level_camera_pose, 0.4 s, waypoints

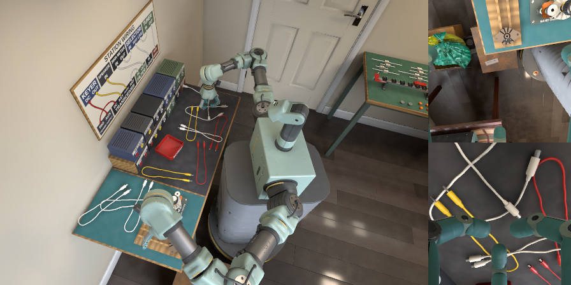R 21 1092 989, 0 100 0, 37 0 -93, 25, tips 0 -20 133, 18 11 133, -18 10 133. L -112 880 226, 0 100 0, -6 0 100, 142, tips 0 82 147, 71 -41 147, -71 -41 147. Base. Camera 1190, 4 83 56, 100 -5 0
R505773497500600500537500407025t500500500i500500500m500500500 L472720306500600500494500600142t500500500i500500500m500500500 B500500500

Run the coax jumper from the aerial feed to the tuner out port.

R505780497500600500538500408024
